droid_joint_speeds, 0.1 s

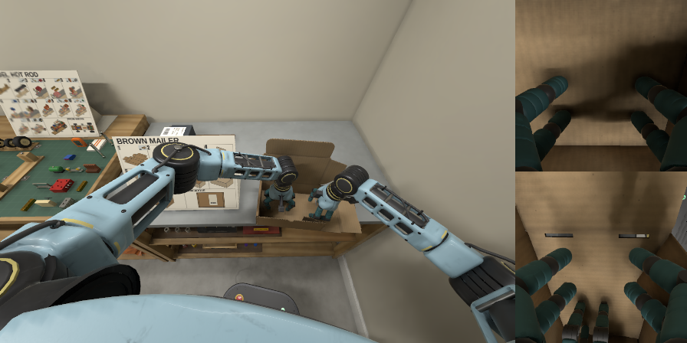R joints 40 40 -60 99 58 -79 -137, 460 -144 829, 7 18 -98, -99 -8 -9, 50, tips 19 -33 131, 19 32 131, -19 31 131, -19 -33 131. L joints 72 7 -105 68 79 -68 -19, 467 -3 797, 0 0 -100, -9 100 0, 59, tips 19 38 131, 19 -37 131, -19 -38 131, -19 38 131. Torso joints 738. Base. Camera 123 15 1432, 61 12 -78, 20 -98 0

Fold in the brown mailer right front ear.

[0.10, 0.12, 0.05, -0.26, 0.09, 0.00, -0.34, 0.56, 0.000, 0.000, 0.000, 0.000, 0.000, 0.000, 0.000, 0.012, 0.000, 0.000, 0.000, 0.000, 0.00, 0.00, 0.00, 0.00, 0.00, 0.00, 0.00, 0.40, 0.000, 0.000, 0.000, 0.000, 0.000, 0.000, 0.000, 0.000, 0.000, 0.000, 0.000, 0.000, 0.000, 0.000, 0.000, 0.00]
